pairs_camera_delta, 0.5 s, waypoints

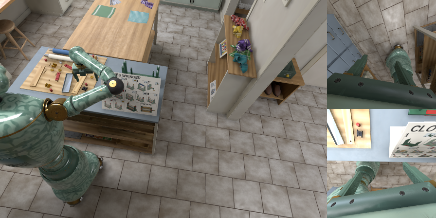R -497 -195 1194, -8 54 84, 99 -5 13, 110. L -1494 143 1130, 11 66 74, 65 -61 45, 74. Base. Camera 1219, 9 -54 -84

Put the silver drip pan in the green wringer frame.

R: position x=+2 y=+0 z=+1 rotation rx=+0.0 ry=-0.2 rz=+0.1 | L: position x=+2 y=-1 z=-1 rotation rx=-0.1 ry=-0.1 rz=+0.1 | base forward=+17 left=-90 turn_left=-8.1
